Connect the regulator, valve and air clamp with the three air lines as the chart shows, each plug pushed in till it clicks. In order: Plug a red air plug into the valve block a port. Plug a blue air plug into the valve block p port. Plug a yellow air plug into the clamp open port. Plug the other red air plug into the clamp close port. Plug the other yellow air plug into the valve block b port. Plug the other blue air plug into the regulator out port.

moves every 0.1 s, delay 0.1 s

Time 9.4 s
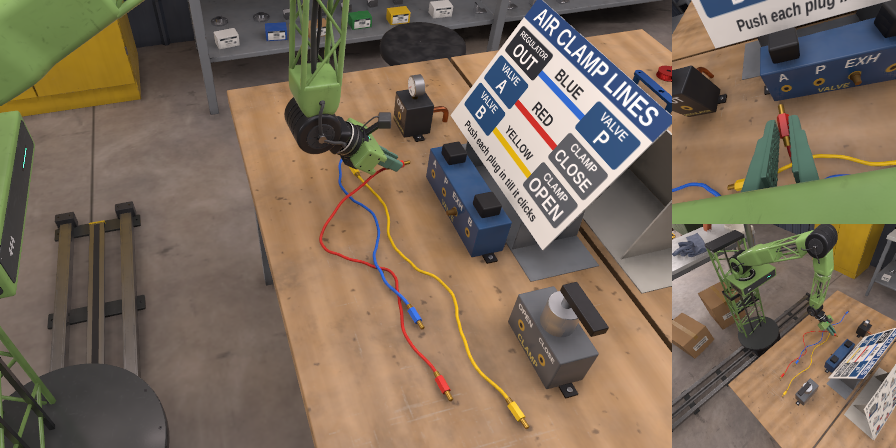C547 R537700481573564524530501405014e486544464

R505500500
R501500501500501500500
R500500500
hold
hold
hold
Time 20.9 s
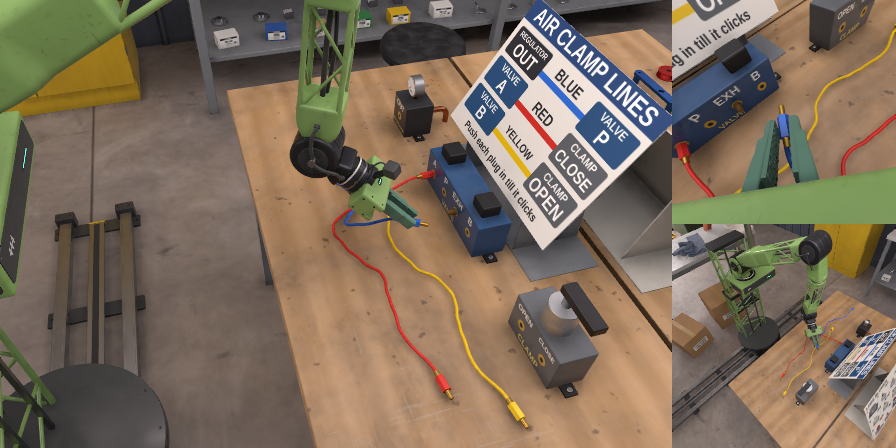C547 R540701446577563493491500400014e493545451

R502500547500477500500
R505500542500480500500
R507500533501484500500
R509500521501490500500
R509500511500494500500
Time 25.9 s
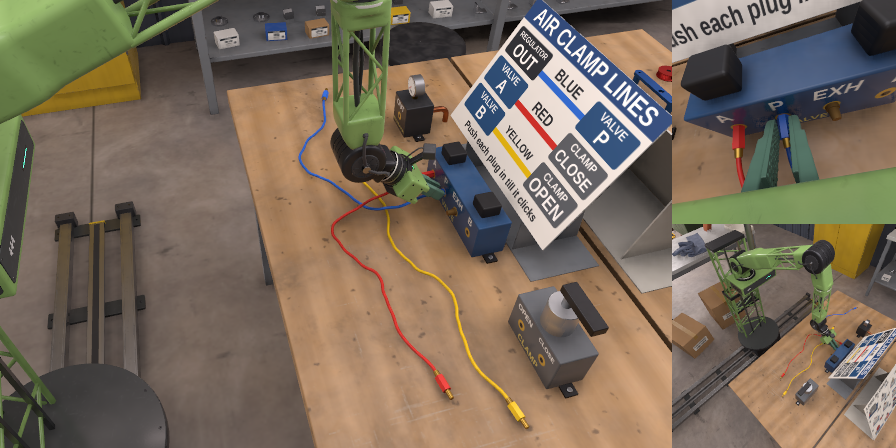C547 R557711471575563521526501404014e497556453

R498499499500500499500
hold
hold
R499499500500500500512
hold
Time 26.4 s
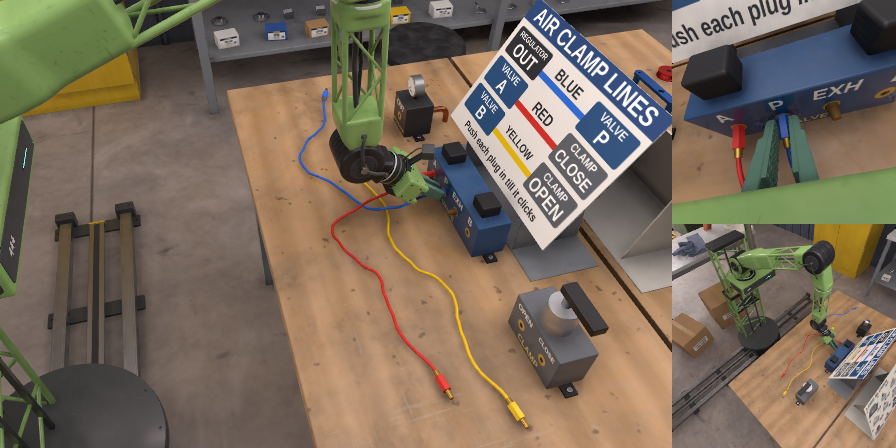C547 R557711471575562521527500404014e497557453

R500499500
R500499500
R497494498
R493486495500501500500
R490478485500505500500
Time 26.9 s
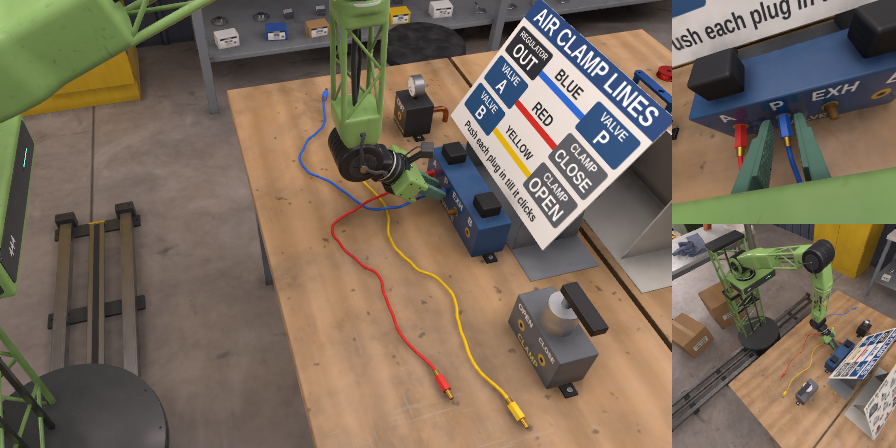C547 R556708470576562521526500403026e496553452

R490475474500510500500
R497479460500517500497
R504487449499523500500
R509495446499526500500
R510499448500527500500
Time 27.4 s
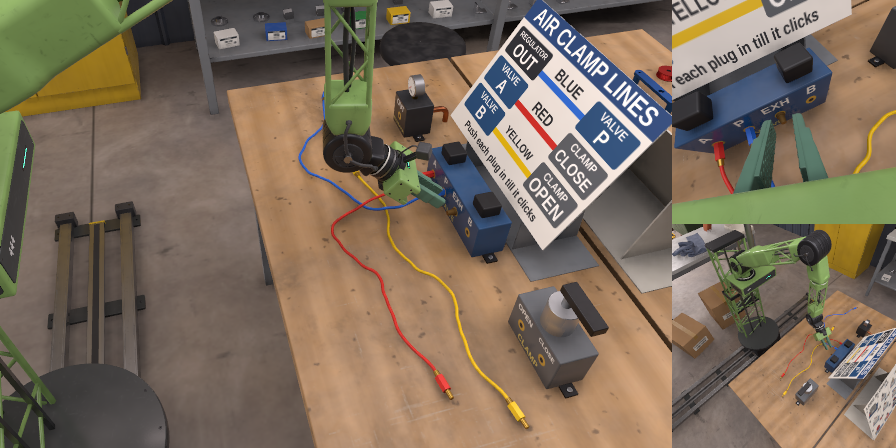C547 R555699448578562495493500400023e494544447

R509501450500527500500
R509502451499527500500
R509502452499528500500
R507503452499528500500
R507502451499527500500
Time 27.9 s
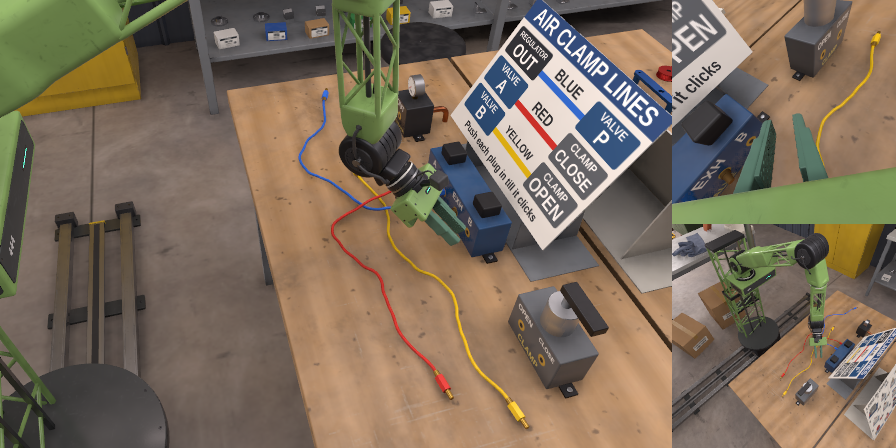C547 R560699421566562458446500416023e497547441

R507502450500527500500
R507503452500525500500
R507505456499522500500
R506508467499516500500
R503509479500510500500
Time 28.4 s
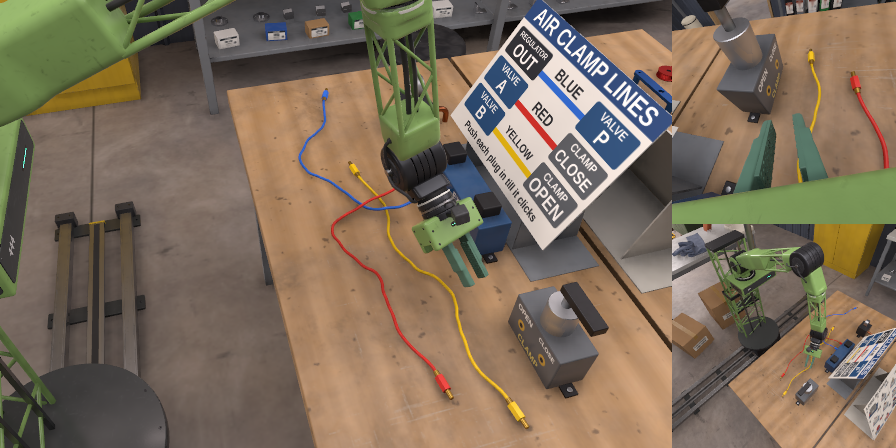C547 R564702397543562435417500445023e502552431

R501505491
hold
R500500500
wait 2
B500496495
B500485481
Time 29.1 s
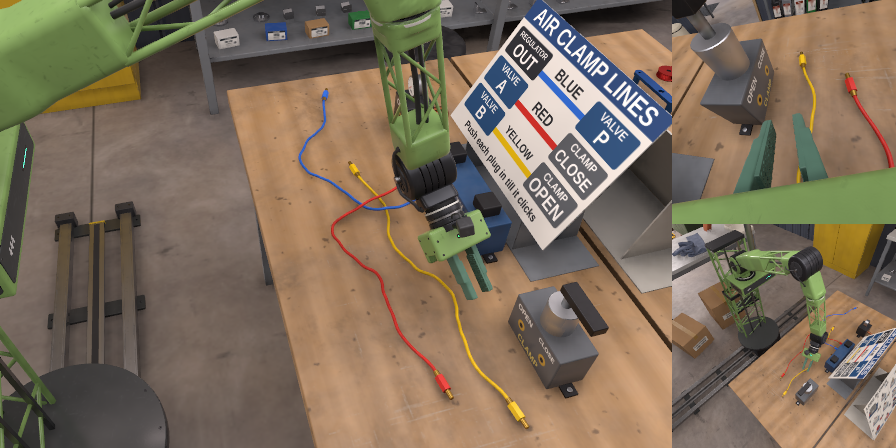C547 R564703395541562433415500448023e504554428

B500472466
B501465459
B502470464
B501484481
hold
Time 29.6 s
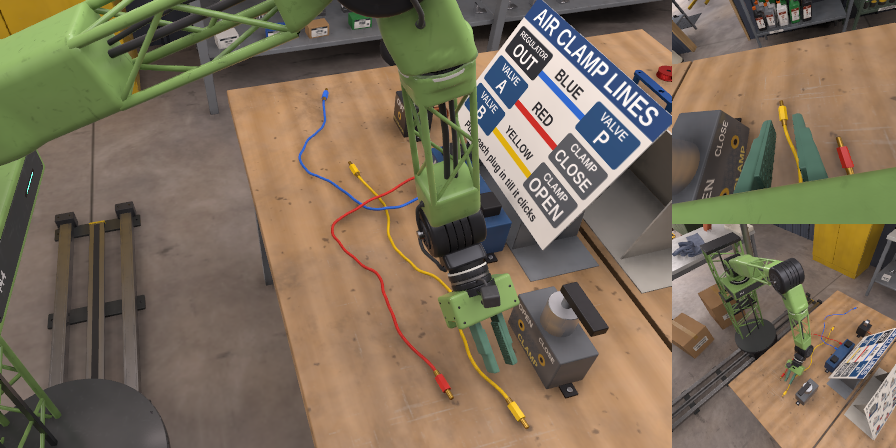C547 R567703353533562429409500458023e511554394

hold
hold
hold
hold
hold
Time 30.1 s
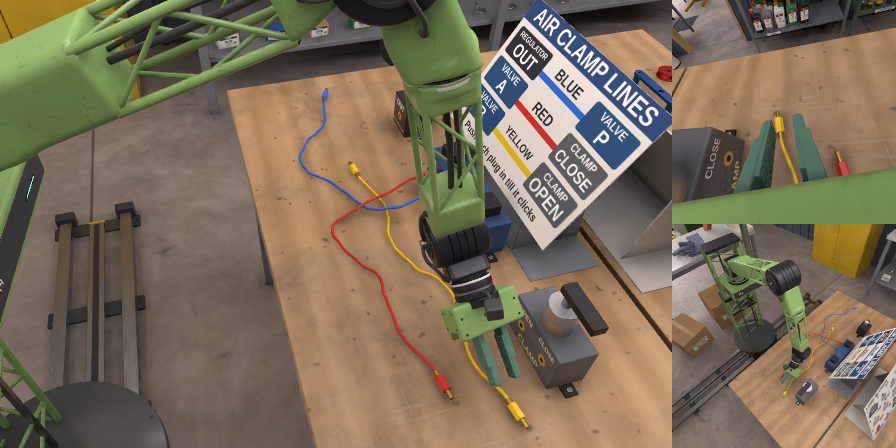C547 R567703354533562429409500458023e510554395

R503504498
R506508496
R509515493500501500500
R511518491500502500500
R511520492
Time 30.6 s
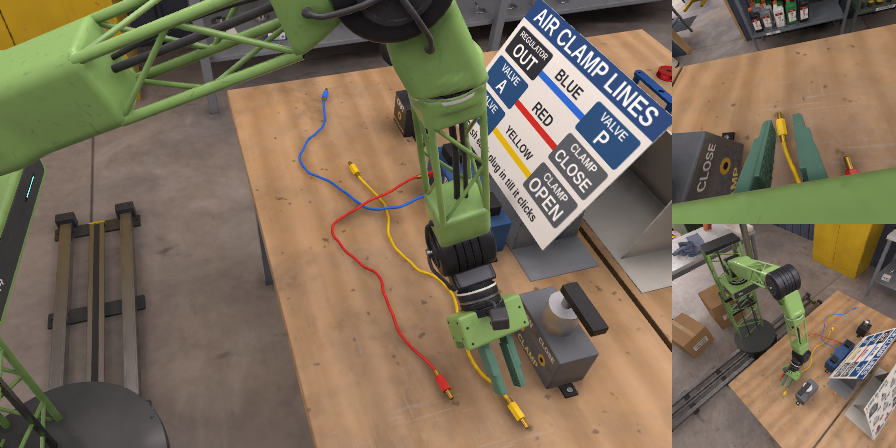C547 R570709351531562428408500460023e513560393

R510519494500501500500
R507517496
R505515497
R502513498
R501510499
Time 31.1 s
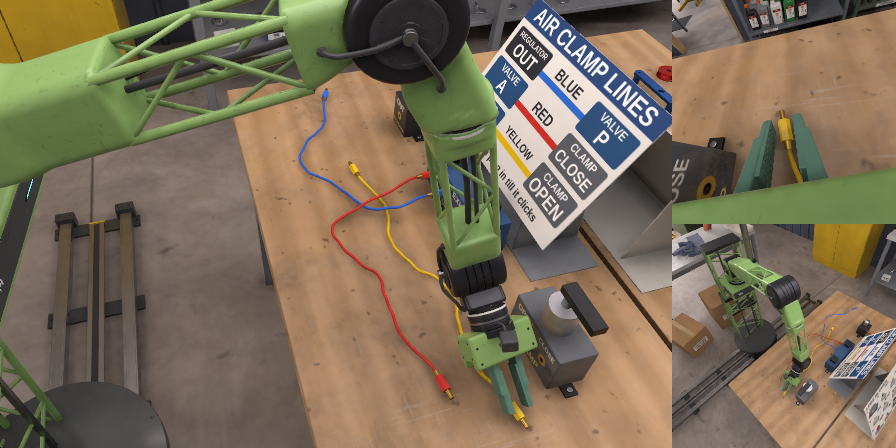C547 R574718349531562428408500461023e516569392

R500506500
hold
hold
R500500500500500500477
hold
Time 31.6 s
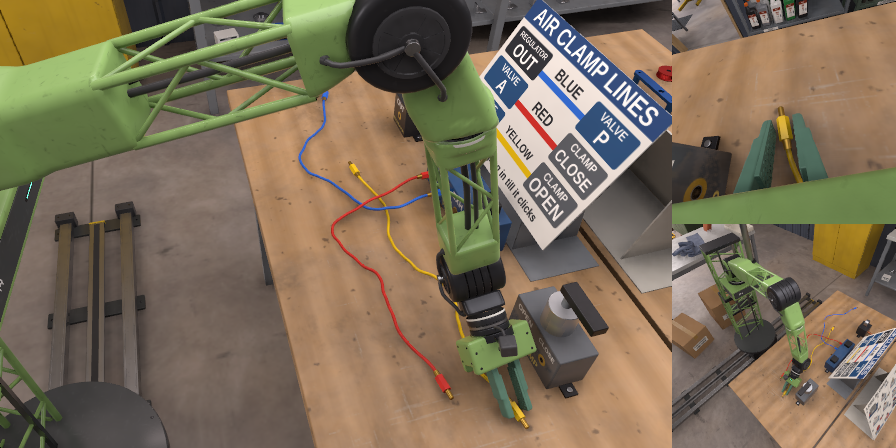C547 R574719349531562428408500461015e517570392

hold
hold
hold
hold
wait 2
R500493501500499500500
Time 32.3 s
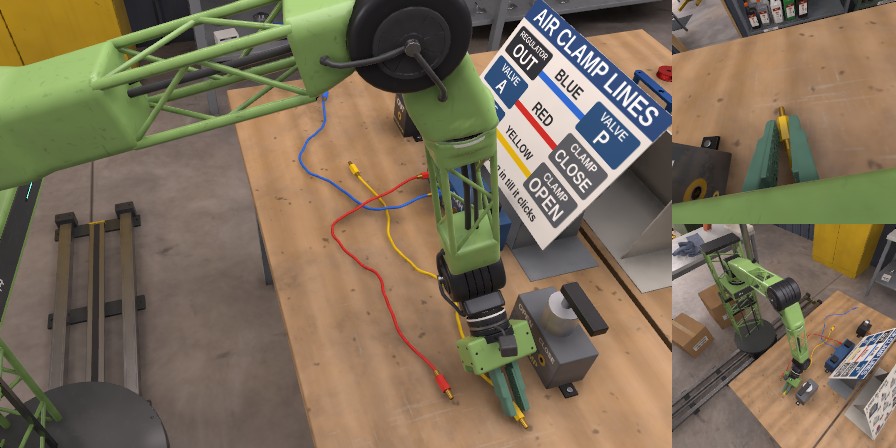C547 R574719349531562428408500461014e517570392

R500486501500497500500
R501481502500492500500
R502481504500487500500
R501480507500482500500
R500480510500478500500
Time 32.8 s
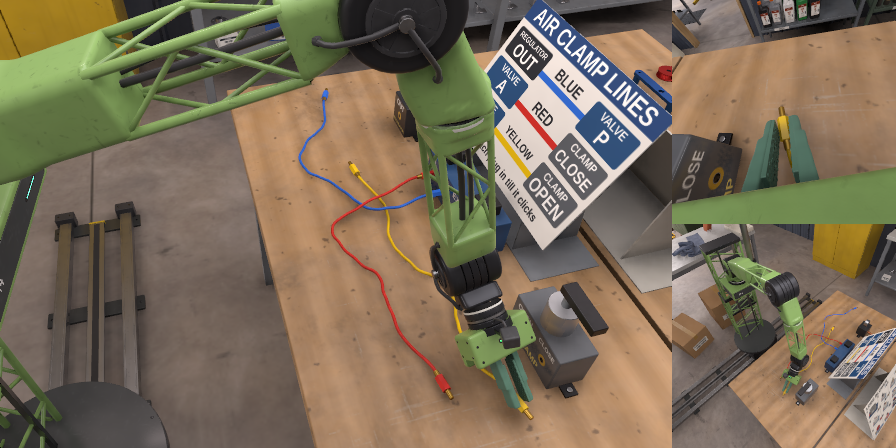C547 R574710351544562435417500444014e513560390

R498482514500476500500
R497484517501475500500
R495488519501474500500
R493491521500474500500
R492495523500473500500
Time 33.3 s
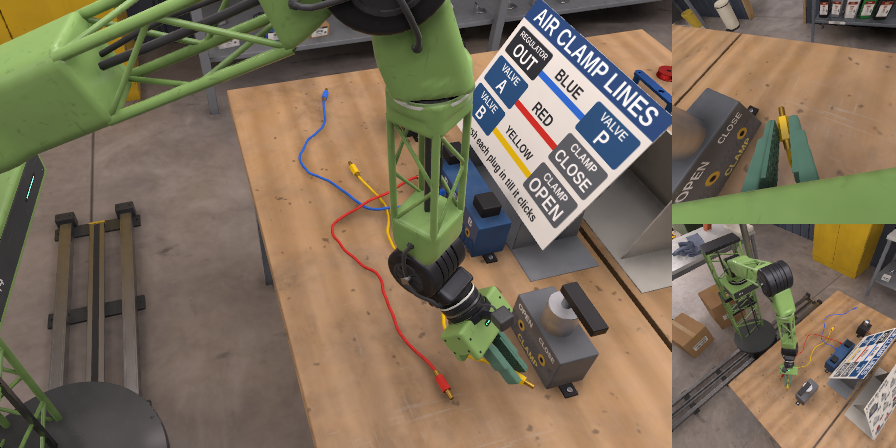C547 R572702359566562459447500415014e509549384

R492497524501473500500
R491498524501474500500
R490499525501474500500
R491500524501476500500
R492500521501479500500
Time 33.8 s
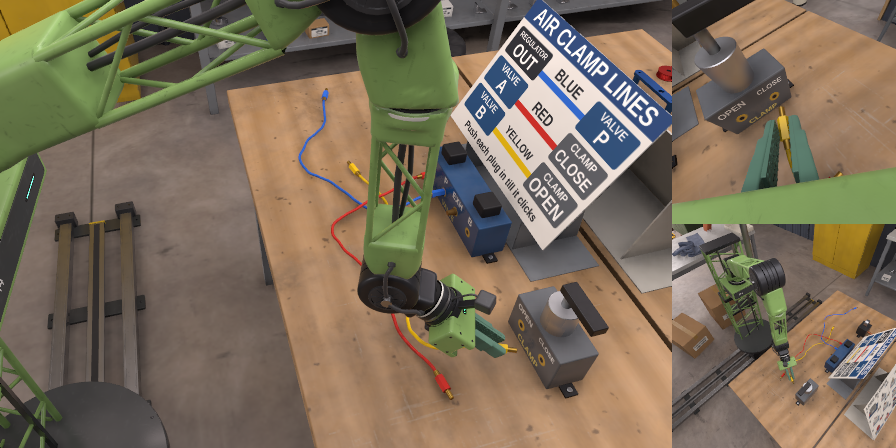C547 R567701372578562494493500400014e508546375

R495500520500483500500
R497500517500486500500
R499500514500488500500
R501500511500491500500
R504500508501493500500
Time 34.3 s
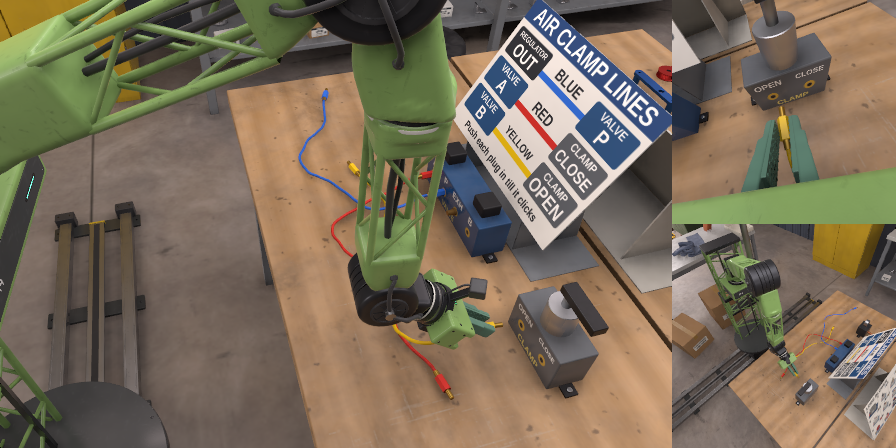C547 R565701382577562516520500402014e508546372

R505500506501495500500
R503500502500497500500
R501499501
hold
hold
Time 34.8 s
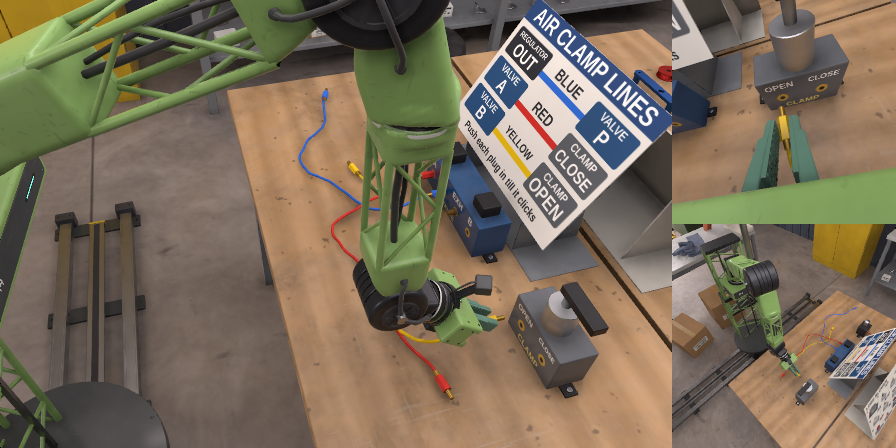C547 R567701384575562521527500404014e508546371

hold
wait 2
R502505501
R505510501
R508516502
R510519503
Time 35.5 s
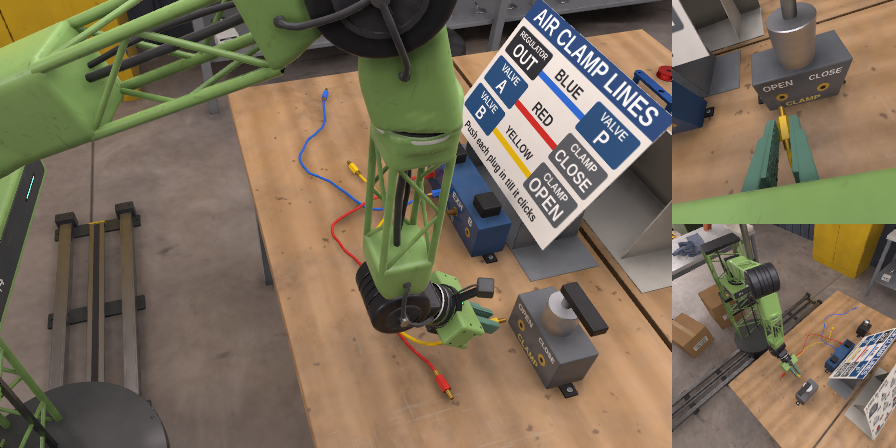C547 R569705384575562521527500404014e510550372

R512518504
R513513504500501500500
R511506503
R508504502
hold
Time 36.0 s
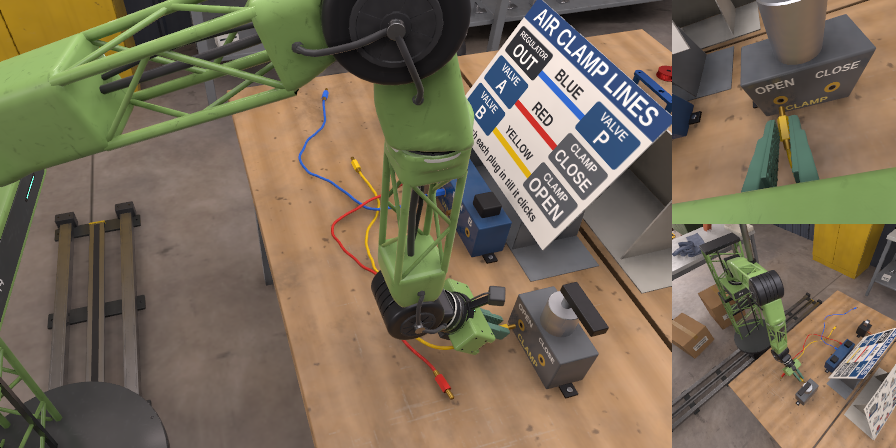C547 R575711386575562520526500403014e512557374

hold
R500499500
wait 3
R501500500
R502500501
R503500502
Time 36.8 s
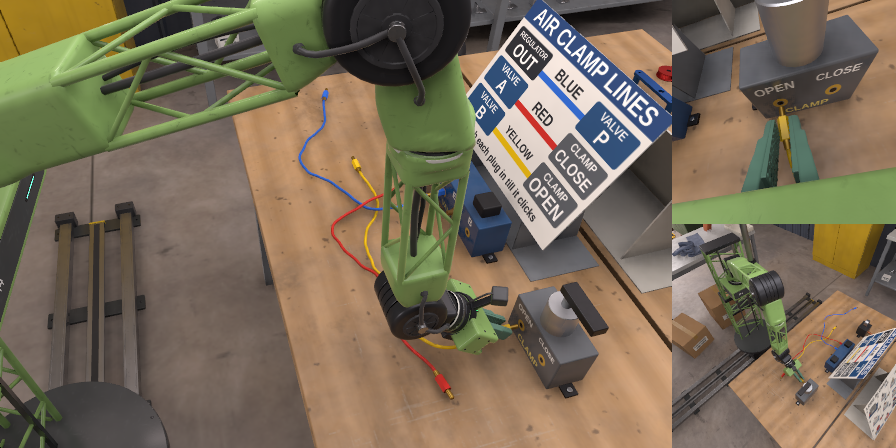C547 R575711386576562520526500403014e512557374

R504500502
R505500501
R506500501
R506500501
R506500502
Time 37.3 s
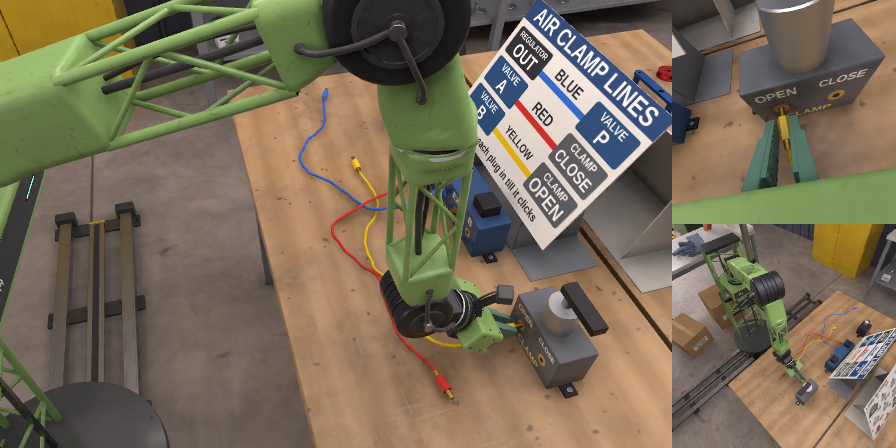C547 R578711387575562520526500403014e513557375

R506500502
R507500502
R506500502
R507500502
R507500502
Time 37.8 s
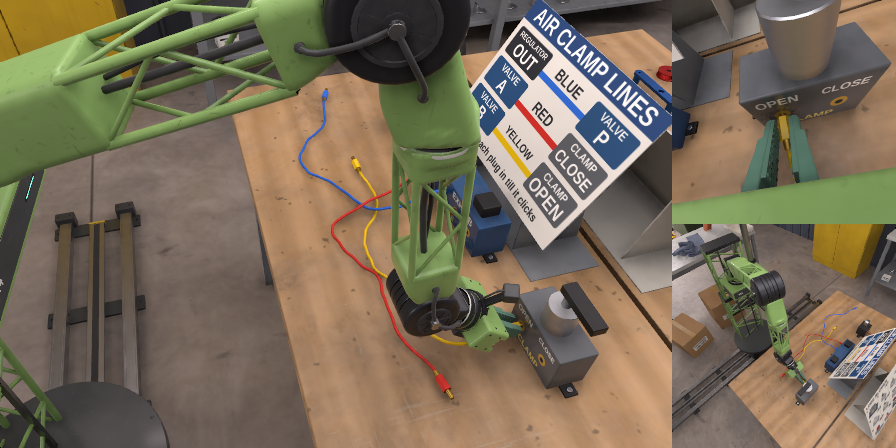C547 R579711388575563520526500403014e513557375

R508500502
R508500502
R507500502
R508500503
R509500503
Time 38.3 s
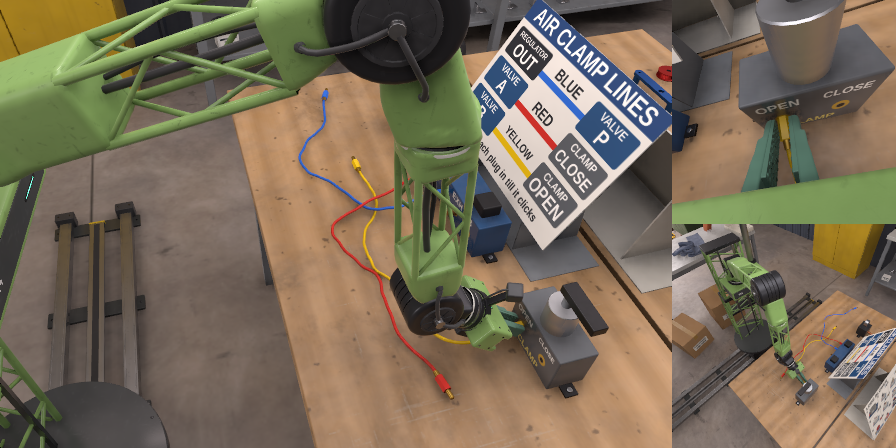C547 R581711388575563520526500403014e513557376

R500500500500500499500
hold
R500500501
hold
hold
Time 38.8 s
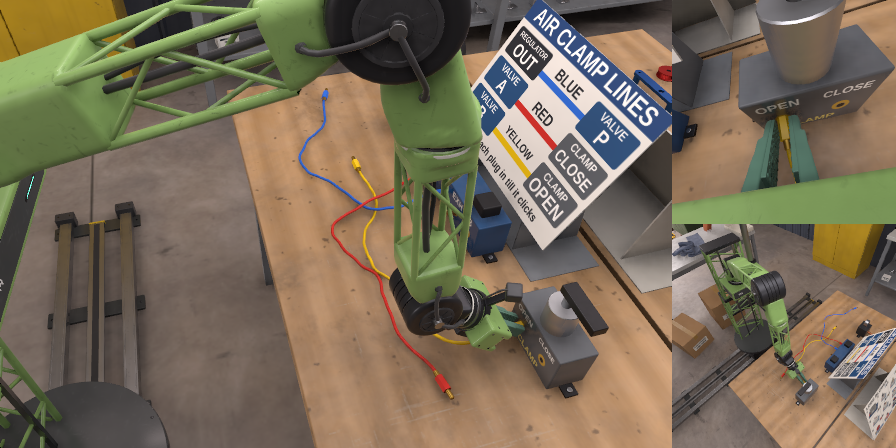C547 R581711388575563520525500403014e513557376

hold
R499500501
hold
R498500501
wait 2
R499500501501499500512
hold
R500499501
R500498500
